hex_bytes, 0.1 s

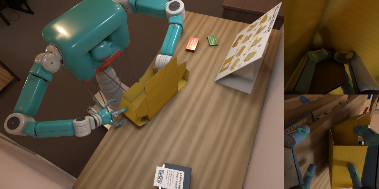R -227 879 479, 59 53 60, 76 -62 -20, 100, tips 0 -57 123, 56 0 123, 0 57 123, -56 0 124. L 40 923 620, 8 99 -7, -89 4 -44, 4, tips 0 7 123, 6 0 121, 0 -10 122, -7 0 123. Base. Camera 939, -10 83 54, 99 12 0

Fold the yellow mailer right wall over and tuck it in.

82582784E7EC799772349800800800800800800800800800800800800800800800800800800FFF800800800800800800800800800800800800800800800
